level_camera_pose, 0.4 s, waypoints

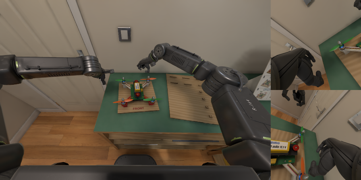R 56 406 513, 0 100 1, -82 0 57, 18, tips 13 18 90, 14 60 91, 5 37 62, -8 34 55, -18 33 50. L -194 401 411, 0 100 0, 24 0 -97, 19, tips 14 -17 90, 14 -61 91, 5 -37 63, -8 -34 56, -18 -33 50. Base. Head 0 50. Camera 564, 0 77 64, 100 0 0
R514602378500600501418500557018t500500500i500500500m500500500r500500500l500500500 L451600353500600500524500403019t500500500i500500500m500500500r500500500l500500500 B500500500 E500500

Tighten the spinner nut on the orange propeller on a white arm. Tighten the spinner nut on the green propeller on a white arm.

R525609379500600500406500534018i500501500m500500501r500500501l501500499 L465601364500600500554500416019m500501500
